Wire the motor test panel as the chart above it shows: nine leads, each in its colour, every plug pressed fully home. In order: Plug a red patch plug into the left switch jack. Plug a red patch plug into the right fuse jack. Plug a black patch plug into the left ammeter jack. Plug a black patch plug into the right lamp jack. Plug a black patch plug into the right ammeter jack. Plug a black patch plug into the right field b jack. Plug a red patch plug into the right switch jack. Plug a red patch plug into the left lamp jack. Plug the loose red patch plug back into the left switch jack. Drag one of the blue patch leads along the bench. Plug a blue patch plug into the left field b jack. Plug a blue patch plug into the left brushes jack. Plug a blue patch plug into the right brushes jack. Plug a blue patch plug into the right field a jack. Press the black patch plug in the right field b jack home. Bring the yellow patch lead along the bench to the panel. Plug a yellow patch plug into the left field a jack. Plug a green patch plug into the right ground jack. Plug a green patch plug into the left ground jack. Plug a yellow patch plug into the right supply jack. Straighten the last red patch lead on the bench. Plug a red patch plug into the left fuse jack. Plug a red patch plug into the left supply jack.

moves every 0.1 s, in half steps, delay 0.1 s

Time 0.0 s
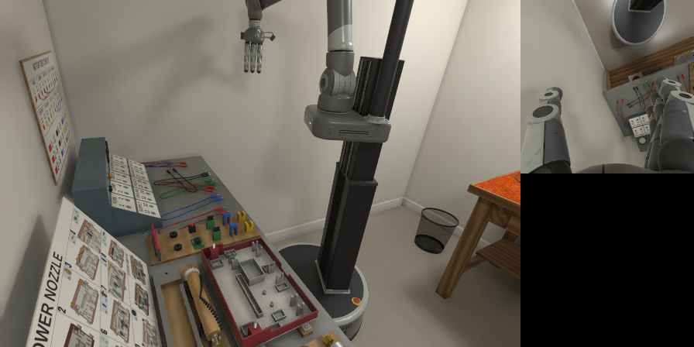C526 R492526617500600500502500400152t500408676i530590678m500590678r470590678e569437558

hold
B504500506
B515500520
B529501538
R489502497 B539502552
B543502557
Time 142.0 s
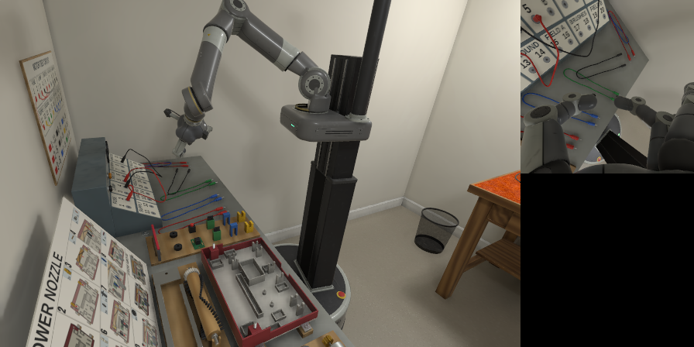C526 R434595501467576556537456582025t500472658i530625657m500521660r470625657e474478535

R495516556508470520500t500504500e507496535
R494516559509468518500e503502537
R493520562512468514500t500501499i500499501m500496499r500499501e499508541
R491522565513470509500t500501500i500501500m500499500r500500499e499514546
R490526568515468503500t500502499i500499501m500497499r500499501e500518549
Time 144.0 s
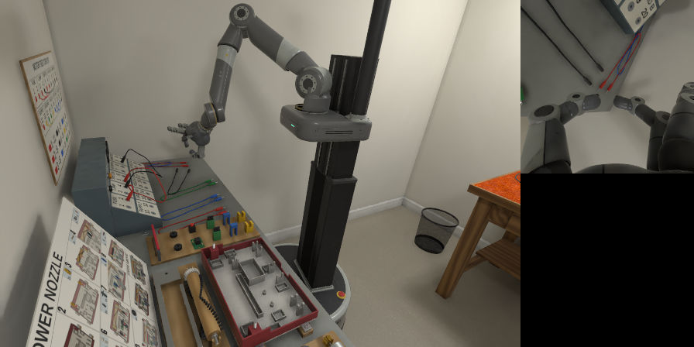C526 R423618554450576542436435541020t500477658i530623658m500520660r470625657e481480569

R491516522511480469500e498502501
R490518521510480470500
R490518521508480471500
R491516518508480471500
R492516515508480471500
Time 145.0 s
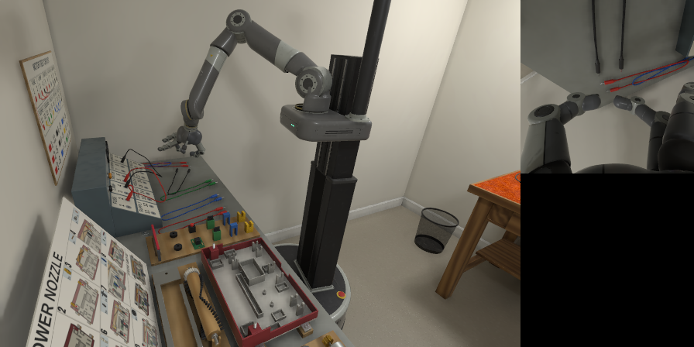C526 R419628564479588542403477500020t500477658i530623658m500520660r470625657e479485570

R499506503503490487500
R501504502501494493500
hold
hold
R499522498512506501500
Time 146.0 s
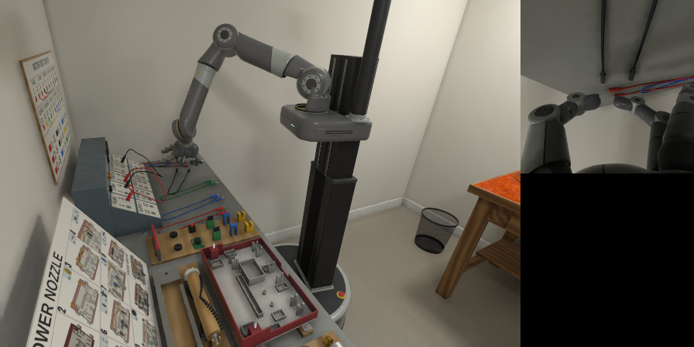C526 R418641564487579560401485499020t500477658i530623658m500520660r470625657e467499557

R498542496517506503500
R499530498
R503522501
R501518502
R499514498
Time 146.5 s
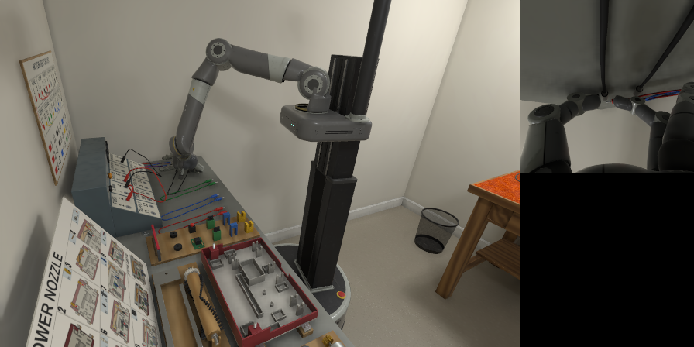C526 R418650564489572568401484501020t500477658i530623658m500520660r470625657e461513548

R499508498
R501508497t500504501m500495500
Rt500504501
Rm500495500
Rt500503501m500495500
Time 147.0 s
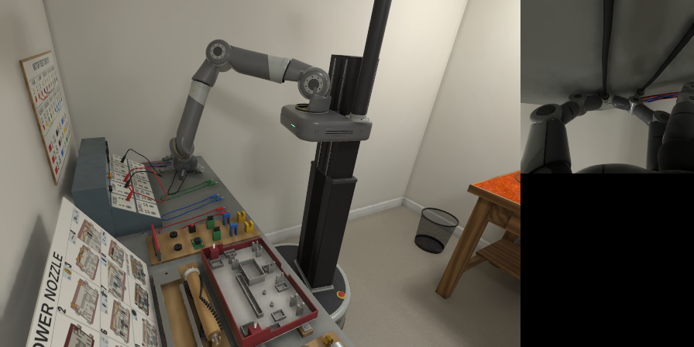C526 R418650564489572568401484501013t500481657i530623658m500516660r470625657e461514548

Rt500503501m500495500
Rm500495500
Rt500503501m500495500
Rt500499501m500499500
Rt500500499i500500499m500497498r500498502
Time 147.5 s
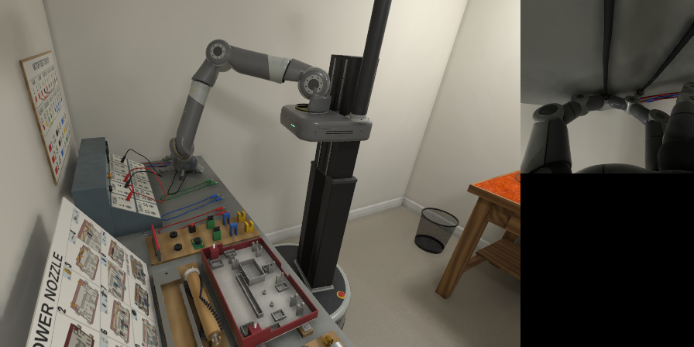C526 R418650564489572568401484501005t500483658i530623658m500511661r470625657e461514548

Rt500501499i500496503m500495496r500493506
R500502500i500493506
R500494500t500503500i500494505m500495497r500492506
R500486500i500496503r500492506
R500480500i500496503r500492506
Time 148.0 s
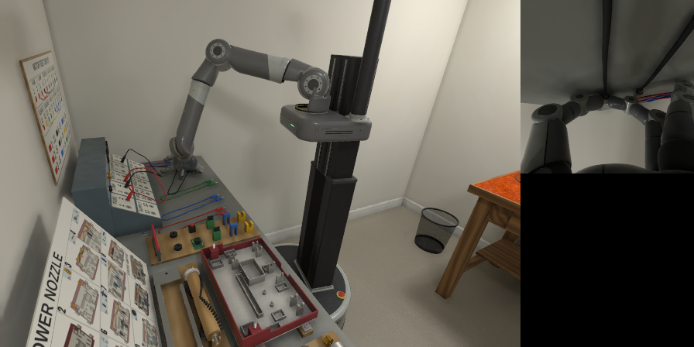C526 R418650564489572568401484501005t500483658i530615665m500511660r470617663e461513548

R500476500t500502499i500498501m500497499r500492505
R500472500i500501499r500494504
R500476500i500502498
Ri500500499r500501500
Ri500498501
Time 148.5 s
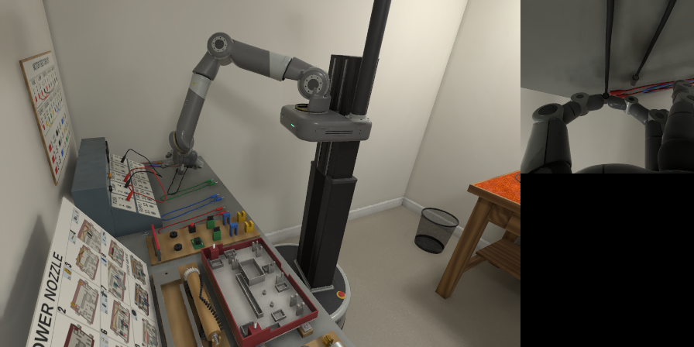C526 R418644564489572568401484501005t500483658i530613666m500511660r470608670e462507548

Ri500497502r500502499
hold
R500498500t500504498m500495498r500501499
R500496500t500506497i500495503m500492496r500499500
R500494500t500507496i500493504m500490495r500496502
R500492500i500492505r500493504
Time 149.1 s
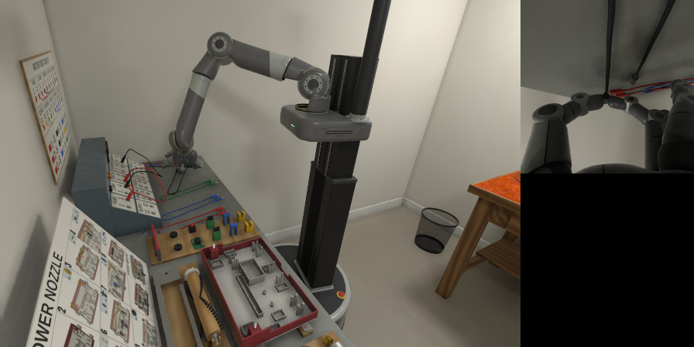C526 R418643564489572568401484501004t500483658i530610668m500511660r470610668e462507548

R500486500t500507496i500492505r500492505
R500478500i500492504r500492505e506484508
R499468498498504505500i500495502r500493504e510474511
R496462497495510516500
R493458495492516524500i500497501
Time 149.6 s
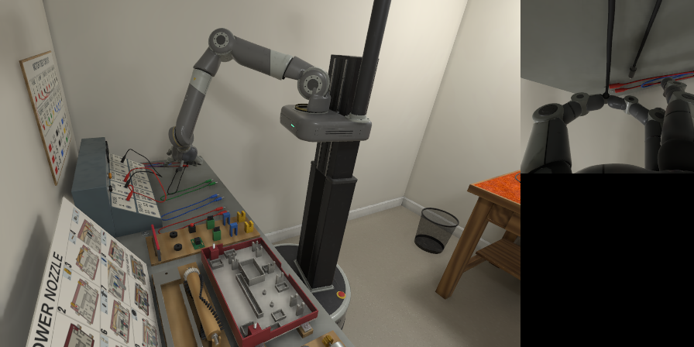C526 R418638564488572568402482502004t500483658i530598675m500511661r470600674e464503549

R491458491490518530500t500508495m500488494
R488460490490518530500t500510494m500486492r500499500
R487460491490518528500t500511494m500484491
R484460490488518529500t500512493m500482489r500499500
R484462490488520529500t500514491m500480487r500498501e518466504
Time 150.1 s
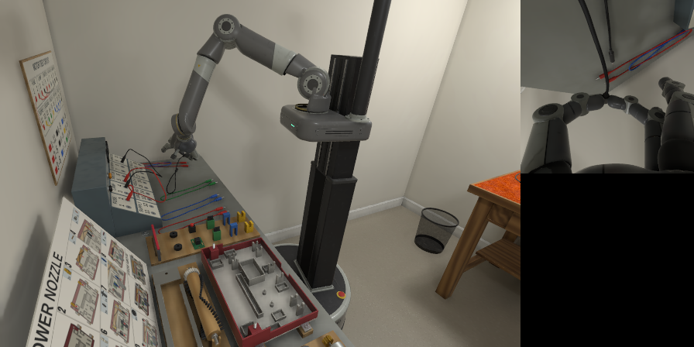C526 R415627561479574564412458520004t500483658i530595676m500510661r470597676e469491549

R483464489487520527500t500515490m500478485e516472505
R481466489487518527500
R481468489487520527500
R481468489487520527500
R479470490487518527500
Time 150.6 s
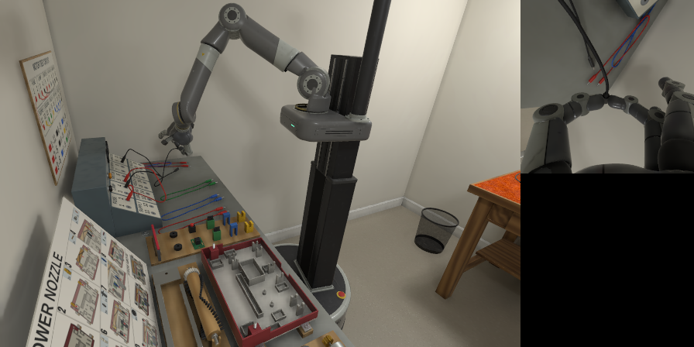C526 R410617558471575559432440542004t500483658i530595676m500511661r470595677e473482549

R479470490487520527500
R477472489484520526500
R477474489484518526500e512486505
R476476492484518526500e509490504
R475478490484520526500e506490499
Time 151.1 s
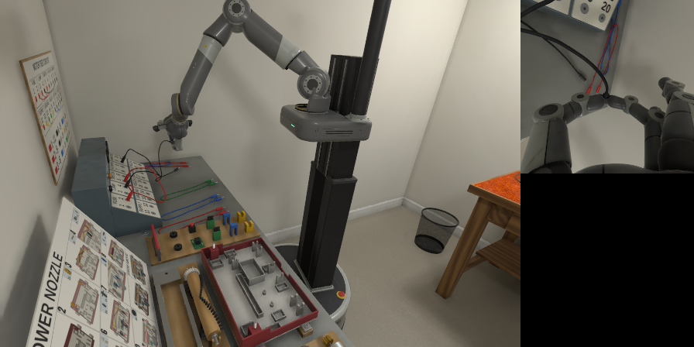C526 R403609555462575555458433562004t500483658i530595676m500511661r470595677e477476548

R475480490484520526500e504492498
R472482490484518526500e504494498
R473484491484518526500e503498496
R473486491484518526500e501500497
R471488492484518526500e499502498
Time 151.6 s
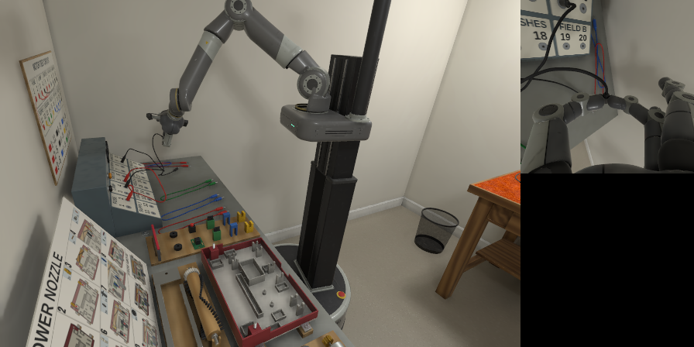C526 R396603552454572551488438577004t500483658i530595676m500511661r470595677e478474548

R469490491482518527500e496504500
R470492493483516529500e494506501
R470494493483516529500
R469500491482516527500
R467502492482514527500
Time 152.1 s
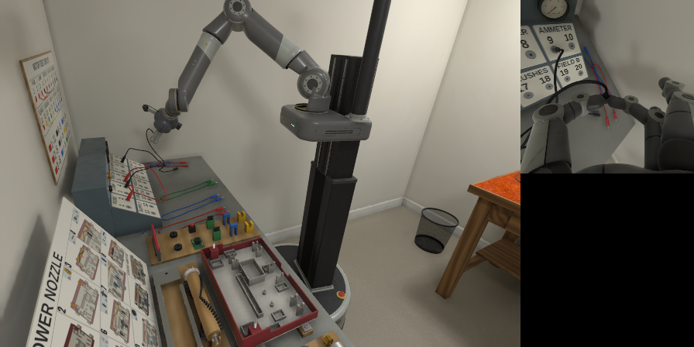C526 R387601550444567549517452586004t500483658i530595676m500511661r470595677e477476548

R467502492482514527500t500515491m500476484
R467506492481514528500
R465510493481512530500e483532511
R463514494481510530500m500478486r500499500
R463518494481510530500t500516490m500476484
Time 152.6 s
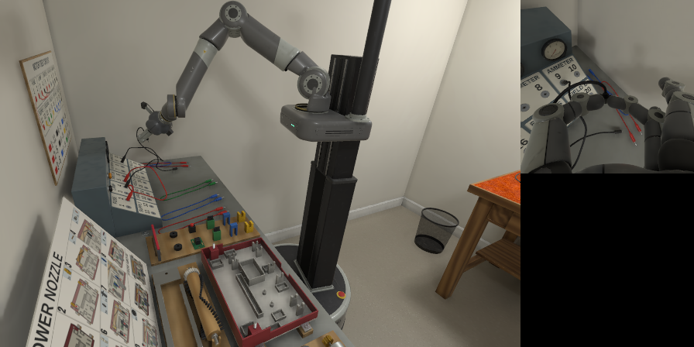C526 R377602548434560546539475589004t500483659i530595676m500510661r470595677e473482548

R463520494481510530500
R462524492481508530500r500501500
R463530494481506532500
R463534494481506532500
R462540492480504531500
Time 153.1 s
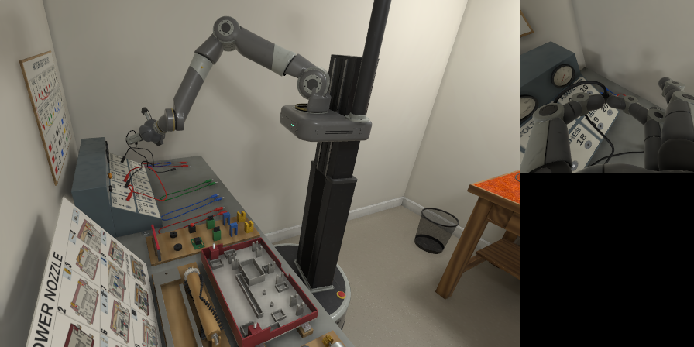C526 R366608546423548542550505586004t500483659i530595676m500510661r470595677e467495551

R464542491483502529500
R470540493486502525500e483576511
R477534494488502520500
R482530496490500516500
R488522495494498510500t500515491i500499501m500478486r500499500
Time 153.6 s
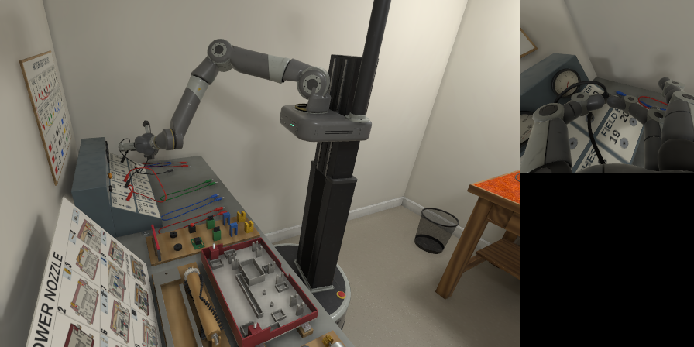C526 R357619544415534539549531581004t500483659i530595676m500510661r470595677e462515553

Rt500516490m500477484
R500500500499500503500t500513492i500498501m500481488r500499500
Rt500509494i500497501m500487492r500498501
Rt500509495i500499500m500487493r500499500
Rr500500499
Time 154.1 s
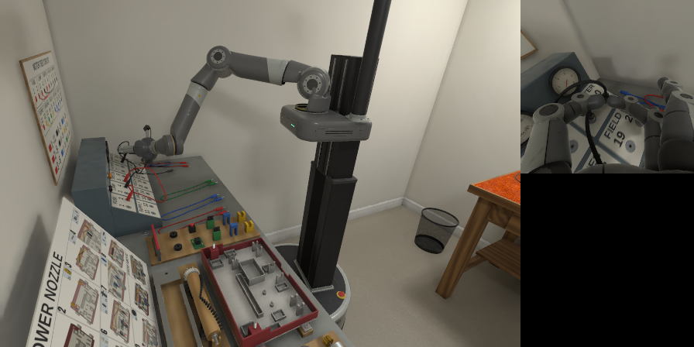C526 R355621543413531538547536580004t500483659i530593677m500510661r470593677e461520553

Ri500502499r500501499
hold
hold
R497496504
R492492506
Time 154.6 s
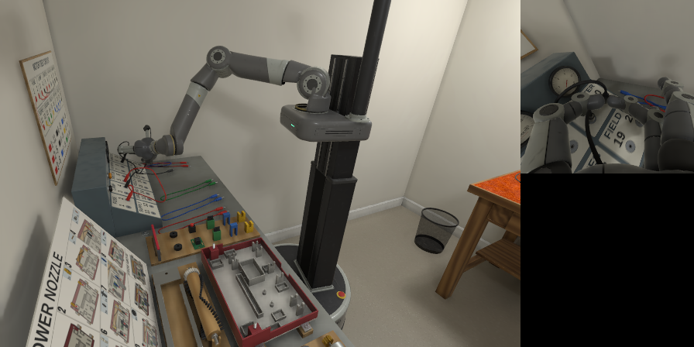C526 R355621543413531538547536581004t500483659i530594677m500510661r470593676e461520553

R490492507
R491498505
R492504502
R495508498
R496510497
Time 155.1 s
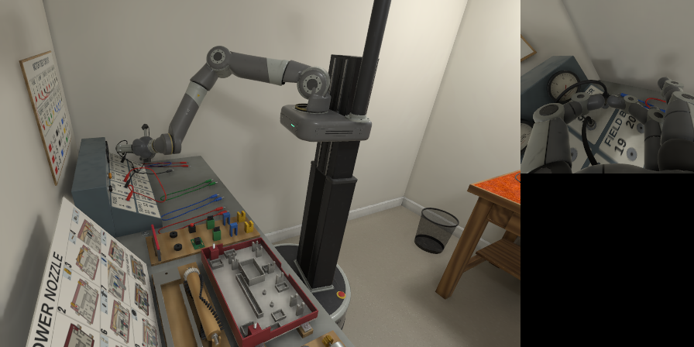C526 R353621544413531538547536581004t500483659i530594676m500510661r470594676e461520553

R496508497
R496506497
R497506499
hold
hold
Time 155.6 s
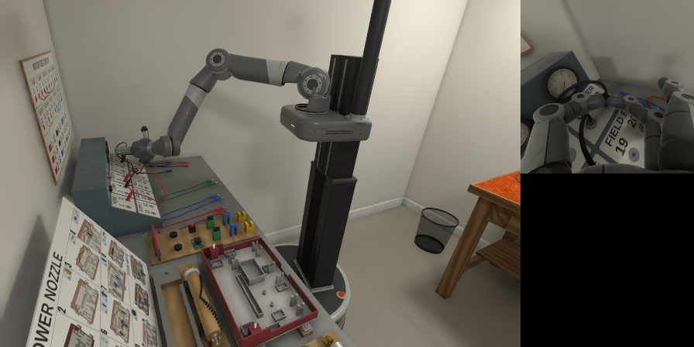C526 R352623544413531538547536581004t500483659i530594676m500510661r470594676e461522552

R498504501t500510494i500501500m500485491r500501500
R498506501
R498508501t500512493m500483489
R497510504t500513492m500480487
R496512502t500515491m500477485
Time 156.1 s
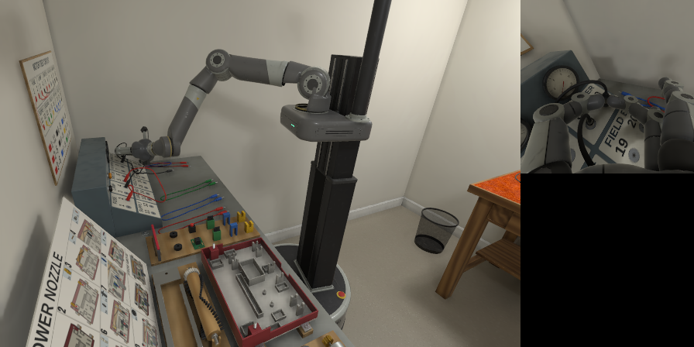C526 R352623544412531537547536581004t500483659i530595676m500510661r470595676e460523552

R498512501t500517489m500475482
R498508501t500519488m500473480
Rt500520486m500470477
hold
hold
R501504502t500518488i500503499m500473480r500503499
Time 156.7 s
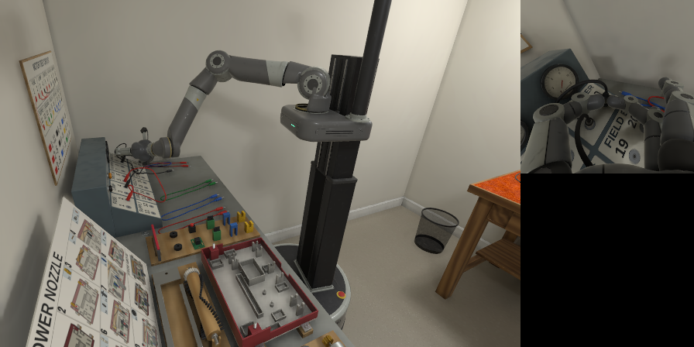C526 R351624544412530537547536581004t500483659i530595676m500510661r470595676e460524552

R504500503t500510493i500514492m500486489r500514493
Rt500500498i500523486m500502497r500521487
R502500504498500496500t500496499i500519488m500508499r500524484
R500496504494496488500i500516489m500509499r500518487
R497494504489492479500t500496499i500511491r500512491
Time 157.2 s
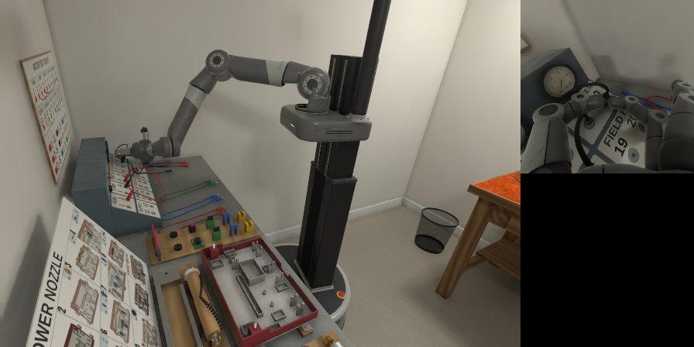C526 R352624544413532537547536580006t500483658i530614665m500512659r470613666e461523552

R496492505485490476500t500497499m500503500
R496494502485488474500i500503497
R497492504484488472500i500503497
R497492504484488472500i500504496
R497494504484488472500
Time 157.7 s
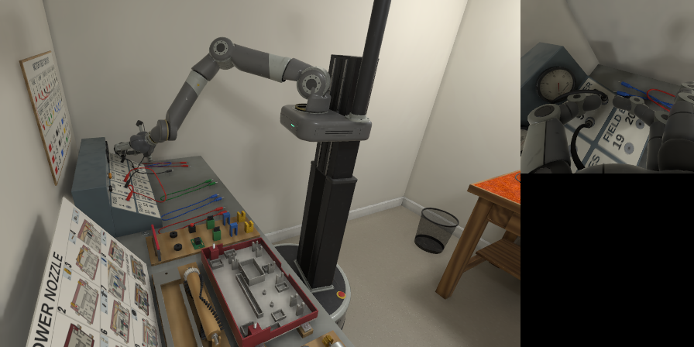C526 R351623545419554524548536580017t500479657i530622660m500519660r470625656e464510557

R497494504485488472500t500501500
R499494503487490475500t500501501i500503497
R502498504488492477500
R499496503489492483500e496476439
R495490498t500501500
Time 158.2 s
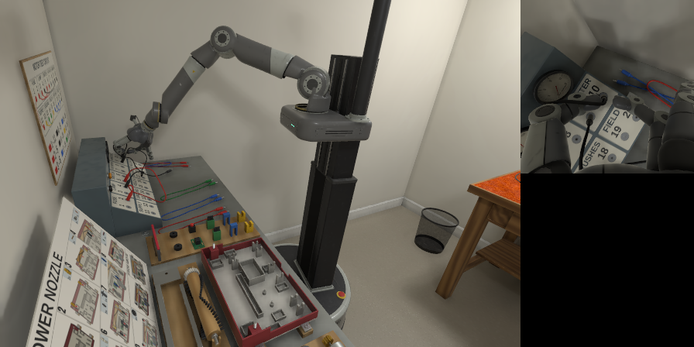C526 R351623546434574508548535580017t500479658i530621660m500519660r470625656e465501550

Ri500503497
R502500499
hold
Ri500503497
hold
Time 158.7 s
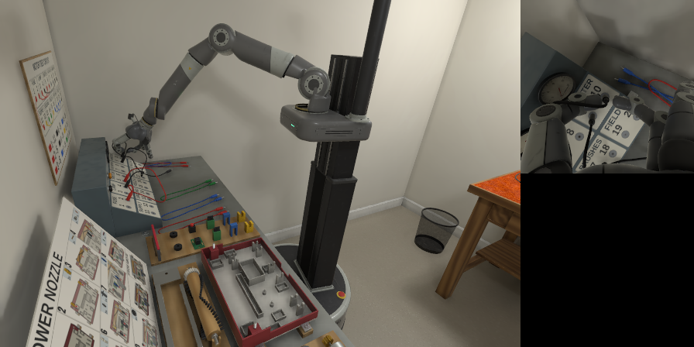C526 R351622546435576505548535580016t500480658i530620661m500519660r470625656e465499546

hold
Ri500503497
hold
Ri500503497
Ri500503497
hold
Rt500502500i500508493m500498500
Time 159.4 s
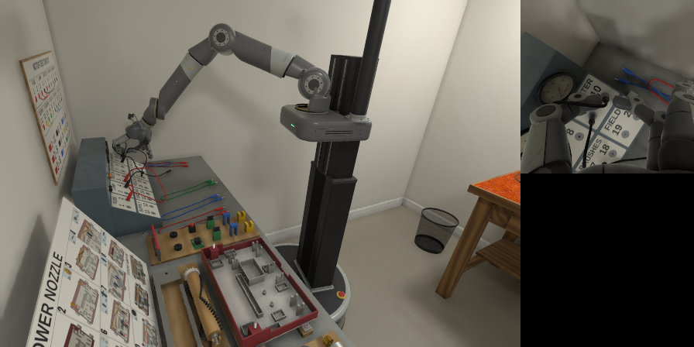C526 R351622546435576505548535580016t500480658i530616664m500519660r470625656e465499546

R499500503t500505500m500495500
hold
R500500500t500504500m500495500
Rt500498500m500495500
Rm500495500
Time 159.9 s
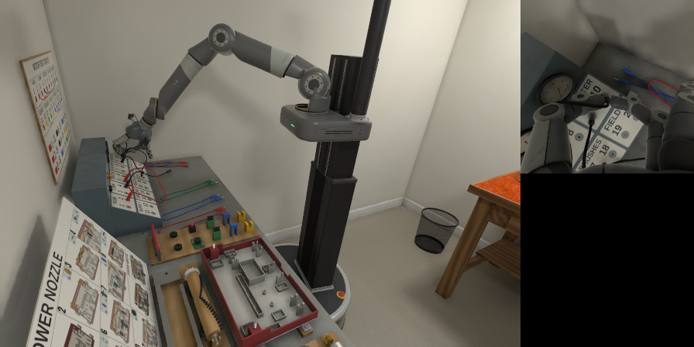C526 R351622546435576505548535580006t500484658i530621660m500513660r470625656e465499546

Rm500495500
Rm500495500
Rm500495500
Rt500507497i500502498m500492495r500498502
Rt500514493i500499501m500482488r500495504
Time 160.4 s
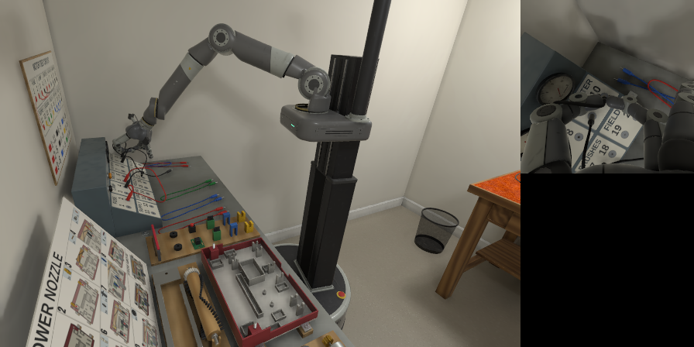C526 R351622546435576505548535580004t500480658i530622660m500508661r470625657e465499546

Rt500521488i500495504m500474479r500491507
Ri500492506m500473479r500492507
Ri500491507m500472478r500492506
Rt500520487i500492506m500471478r500492506
R499504498i500492505r500492506
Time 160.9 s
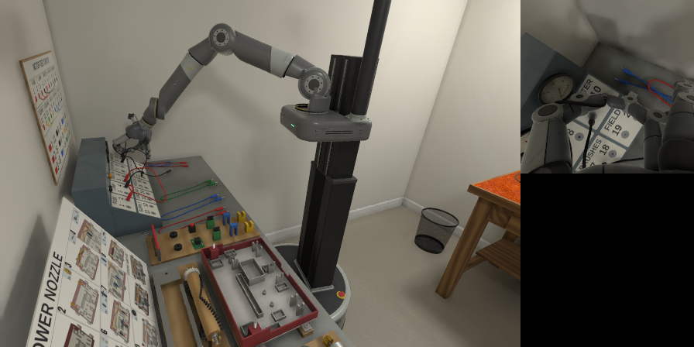C526 R351622546435576505548535580004t500482659i530613667m500509661r470615665e465499546

R498510496t500521487i500496503r500492505
R495516496i500498501r500492505
R492520493i500496502r500496502
R489526492i500499500r500496502
R488530490r500496502
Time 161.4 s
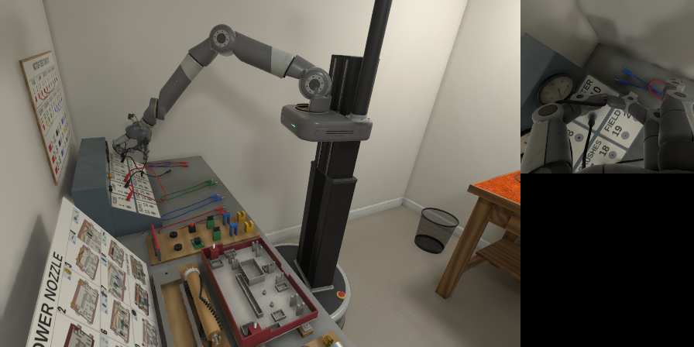C526 R350622546435576505548535580004t500483659i530602674m500510661r470604672e464500546

R489532492t500520488r500495502
Rr500495502
hold
Rr500495502
hold
hold
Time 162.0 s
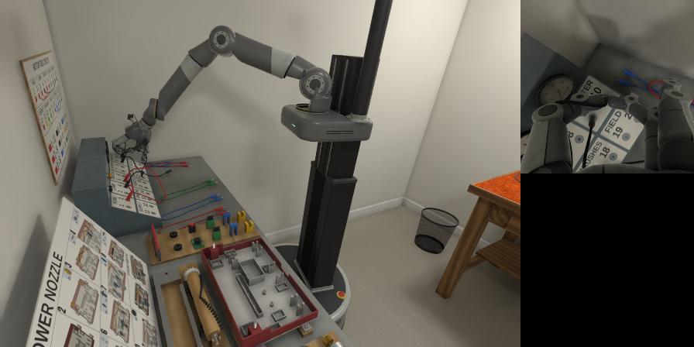C526 R350623546435576505547536580004t500483658i530601674m500511660r470596675e464501545

hold
hold
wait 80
R496518493t500519489i500503498m500470480r500501500
R500512496t500513492i500514491m500479486r500509496
R501510497t500504497i500519487m500496495r500520489
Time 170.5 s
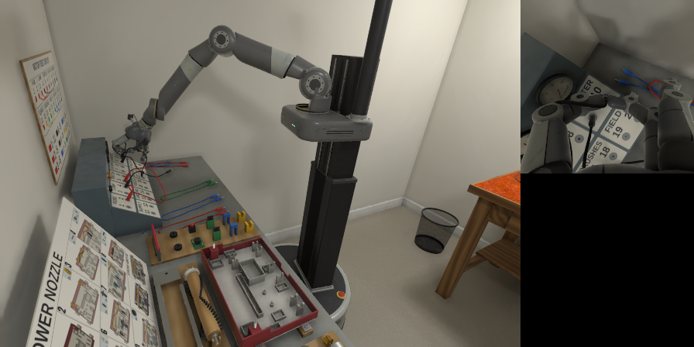C526 R350623546435576505548536580004t500483658i530601674m500510661r470595676e464500545

Rt500497500i500519486m500507499
R501504497t500496500i500511491m500509500r500516489
R503498501m500509501r500514489
Rt500496501i500504497m500505501r500511491
Rt500498500i500506495m500501500
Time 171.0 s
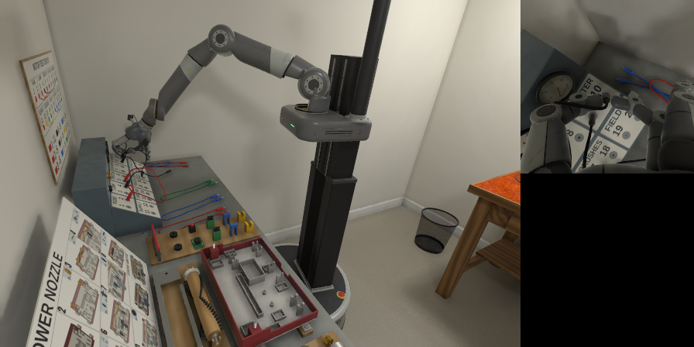C526 R350623545435576505548535581014t500481658i530615665m500518660r470618663e464500546

Rt500499500m500499500
Rt500501500i500505496
Ri500505496
Ri500505496
Ri500504496
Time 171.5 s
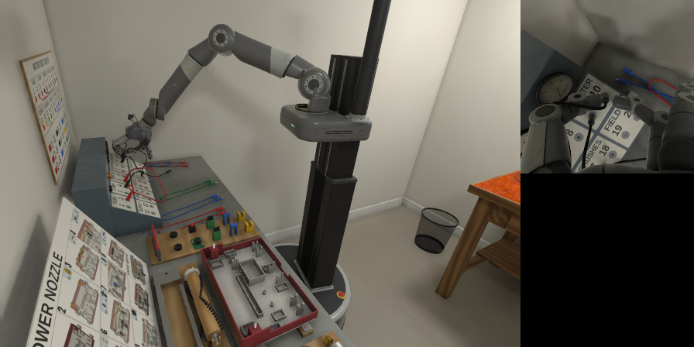C526 R351623546435576505548535580016t500480658i530621661m500519660r470624657e464499546

R500500500
Rt500504500m500496500
Rm500495500
Rt500504500m500495500
Rt500501500m500495500
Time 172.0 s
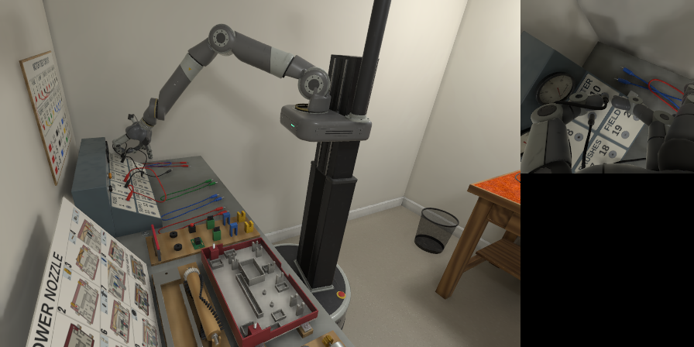C526 R351623546435576505548535580011t500482658i530625657m500516660r470624657e465499546

Rt500498500m500495500
Rm500495500
Rm500495500
Rt500501500m500499500
Rt500505498i500497503m500495497r500497503
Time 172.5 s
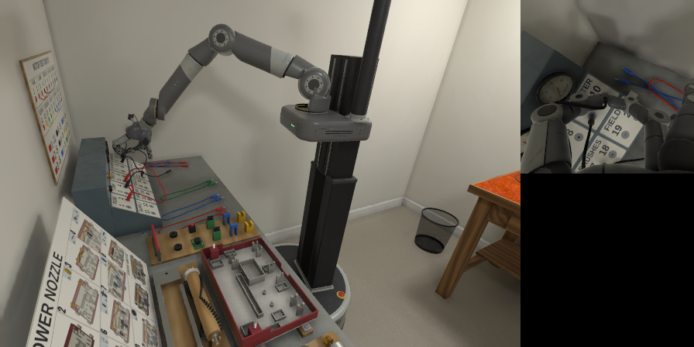C526 R351623546435576505548535580005t500481658i530625657m500510660r470624657e465499546

Ri500495505r500495504
Ri500494505r500494505
Rt500505498m500494496
Rm500493496r500495504
R499504498t500506497i500494504m500492495r500492505
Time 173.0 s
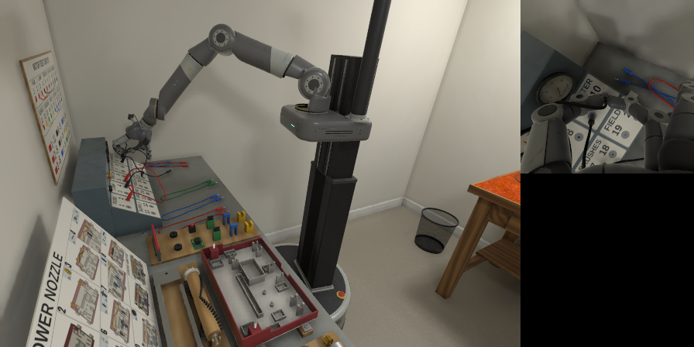C526 R351622546435576505548535580004t500482658i530619662m500510660r470619662e465499546

R499508498i500492506m500491495r500492506
R496514497t500507497m500490495r500492505
R495518496i500493505m500489494r500494504
R495522494t500508497i500495503
R492526493t500508496m500488493r500498501e493522495
